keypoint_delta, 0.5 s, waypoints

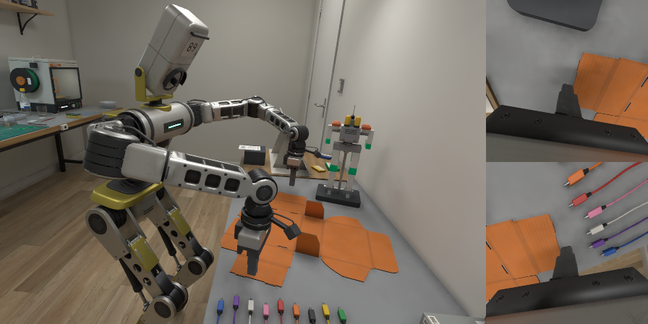R 49 441 525, 0 100 0, -33 0 -95, 0. L 231 440 1052, 0 100 0, -33 0 -95, 0. Base. Camera 488, 2 33 95, 100 -6 0

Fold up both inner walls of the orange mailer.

R503536506 L496537494 B500500500
